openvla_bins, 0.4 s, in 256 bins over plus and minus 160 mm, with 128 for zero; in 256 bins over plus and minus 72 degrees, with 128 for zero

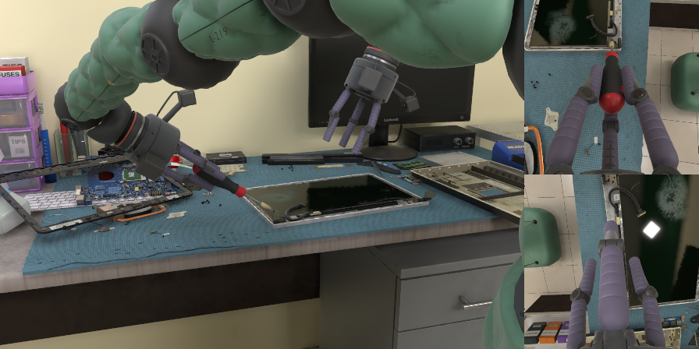R 148 -61 974, -40 90 16, -67 -40 62, 51. L -85 2 915, 76 44 47, 57 -12 -81, 25. Camera 364, -2 -96 -28

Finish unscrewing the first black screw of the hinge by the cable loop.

128 128 128 128 128 128 128 132 135 133 128 128 128 1
